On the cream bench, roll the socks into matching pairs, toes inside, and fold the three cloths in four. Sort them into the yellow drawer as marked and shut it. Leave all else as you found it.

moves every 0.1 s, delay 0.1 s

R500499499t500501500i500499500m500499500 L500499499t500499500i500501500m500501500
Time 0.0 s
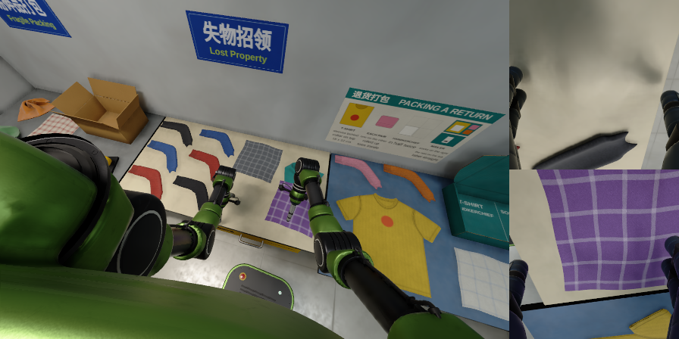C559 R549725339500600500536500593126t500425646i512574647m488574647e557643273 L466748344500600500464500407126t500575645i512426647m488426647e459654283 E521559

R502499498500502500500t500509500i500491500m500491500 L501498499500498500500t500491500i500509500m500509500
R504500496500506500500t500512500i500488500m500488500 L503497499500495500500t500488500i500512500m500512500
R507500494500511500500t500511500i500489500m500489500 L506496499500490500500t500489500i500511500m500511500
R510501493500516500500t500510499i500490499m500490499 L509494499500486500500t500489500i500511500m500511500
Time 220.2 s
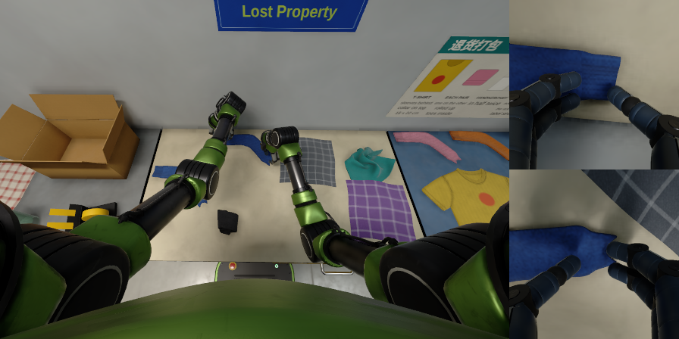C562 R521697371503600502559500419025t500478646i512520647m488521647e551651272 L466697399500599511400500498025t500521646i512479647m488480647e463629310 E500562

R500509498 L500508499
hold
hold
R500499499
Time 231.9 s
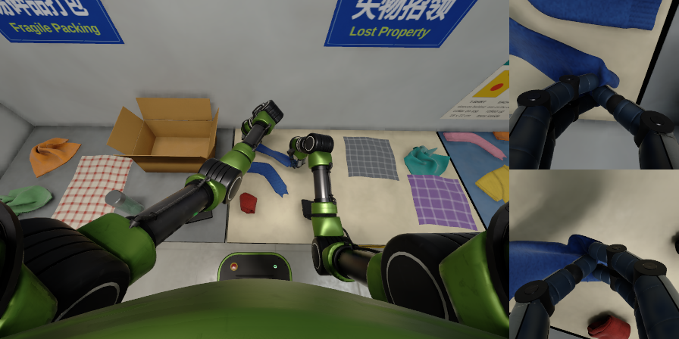C562 R549697363501600500555499416000t500494646i512504648m488505647e560654263 L502697392501599514400501503000t500507646i512496646m488496648e481625308 E500562

B500500500
hold
hold
hold
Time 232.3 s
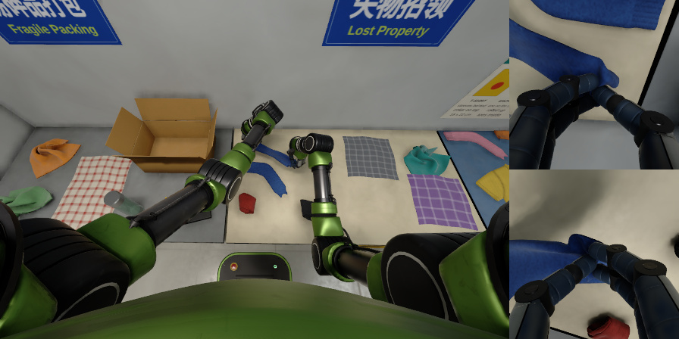C562 R547697363500600500555500416000t500494646i512504648m488505647e557654262 L500697391500599513400500503000t500507646i512496646m488496648e478626307 E500562

hold
hold
hold
hold
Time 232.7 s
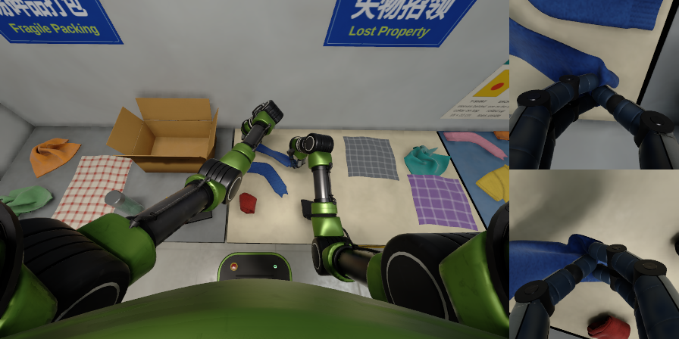C562 R548697363500600500555500416000t500494646i512504648m488505647e558654263 L501697392501599514400500503000t500507646i512496646m488496648e479626307 E500562

hold
R499502496 L499502498500501500500
R500505494500501500500 L499505497
R501509490500503500500 L500509495499503500500
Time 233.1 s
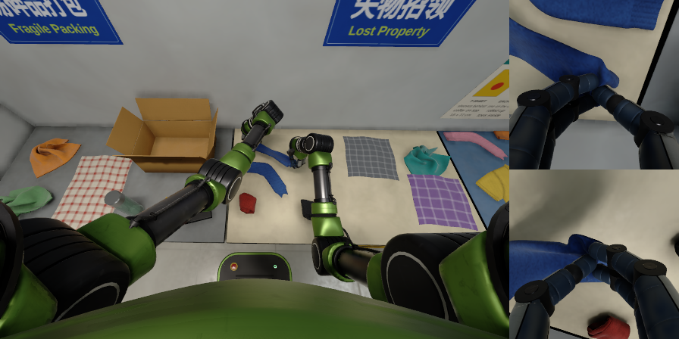C562 R548697363500600500555500416000t500494646i512504648m488505647e558654262 L501697392500599514400500503000t500507646i512496646m488496648e479626307 E500562

R502511488501504500500 L499512494499503500500
R499512485 L497513491499503500500
R497512484500502500500 L495512489500502500500
R493511483500501500500 L492510487
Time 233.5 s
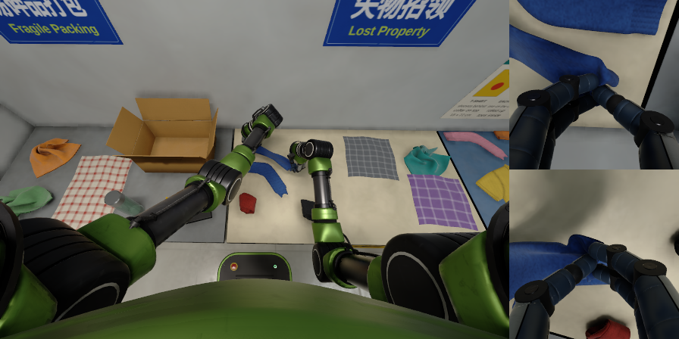C562 R548701359500600500552500414000t500494646i512504648m488505647e558655258 L501701390501599512400500506000t500507646i512496646m488496648e479627307 E500562

R491510484 L490510485
R489509484 L489509485
R489509485 L489510484
R490510485 L490510485
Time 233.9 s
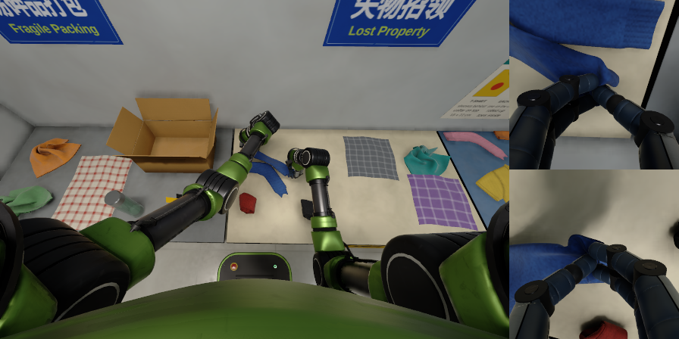C562 R545705354500600500551500414000t500494646i512504648m488505647e558655252 L498705386501599512400500507000t500507646i512496646m488496648e476632302 E500562

R490511486 L490511485
R491512486 L491512486499500500500
R491513486 L491513486498500500500
R491514487 L491513487497500500500
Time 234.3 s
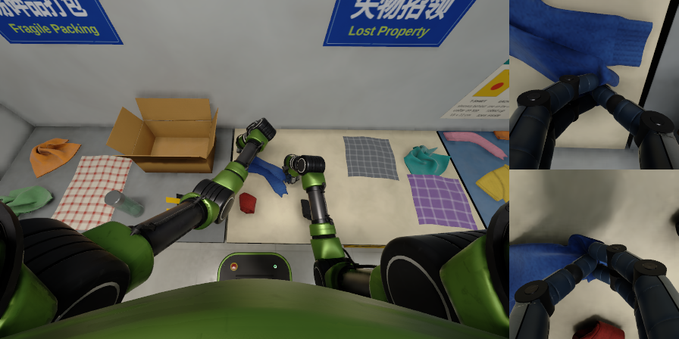C562 R542709349500600500551500414000t500494646i512504648m488505647e558655248 L494709381501599512400500507000t500507646i512496646m488496648e473637297 E500562

R491514487 L491514488497500501500
R492514488 L492514488497500501500
R493515488 L493515489
R493516488 L493515489498500500500
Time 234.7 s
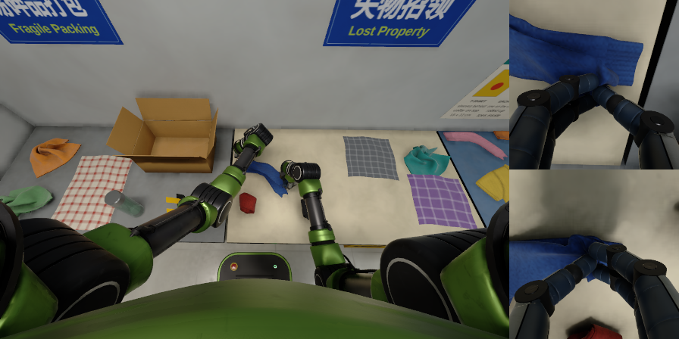C562 R539714345500600500551500414000t500494646i512504648m488505647e558655244 L492714377500600508400499507000t500507646i512496646m488496648e472638295 E500562

R494516489 L493516490
R494513492 L494513491
R495510494 L495510493
R497506496
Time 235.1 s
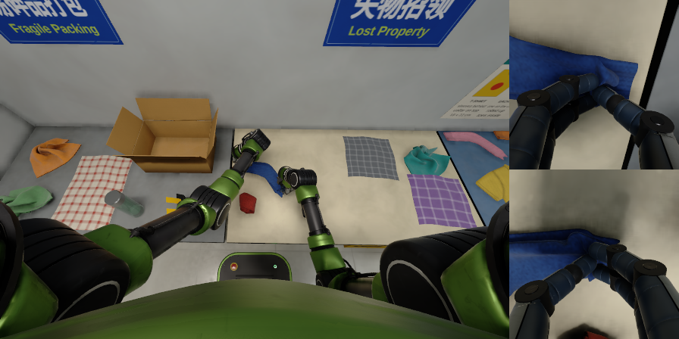C562 R537720342500600500551500414000t500494646i512504648m488505647e559655241 L489720373500600507400500507000t500507646i512496646m488496648e471640294 E500562

hold
hold
hold
R500501499t500512494m500492496 L499502499t500488494
